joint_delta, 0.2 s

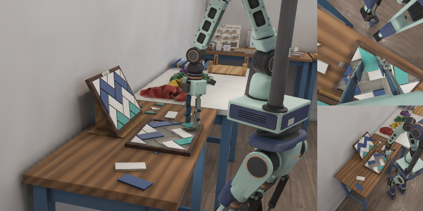R joints -59 20 -22 143 23 20 123, 257 181 54, -1 0 -100, -96 29 1, 47. Torso joints 399. Base. Camera -638 1361 554, 65 -70 -29, -72 -69 4

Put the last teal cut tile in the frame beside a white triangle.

R502509506501508490498494 B500500500
